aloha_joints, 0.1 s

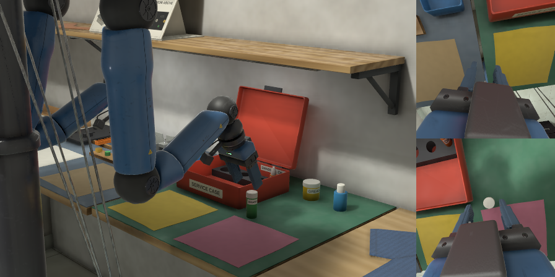R joints -16 -5 120 -3 -90 8, 470 -114 886, 42 6 -91, 14 -99 0, 61. L joints 5 -22 140 4 -104 -15, 328 222 900, 24 -5 -97, -20 -98 0, 40. Torso joints 688. Base. Camera -530 -1349 1425, 56 79 -26, 82 -58 0
[0.085, -0.386, 2.439, 0.070, -1.819, -0.263, 0.42, -0.287, -0.083, 2.091, -0.058, -1.576, 0.131, 0.65, 0.688, 0.000, 0.000, 0.000]

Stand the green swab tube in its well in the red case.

[0.086, -0.384, 2.437, 0.070, -1.819, -0.263, 0.42, -0.269, -0.130, 2.134, -0.052, -1.575, 0.115, 0.65, 0.688, 0.000, 0.000, 0.000]
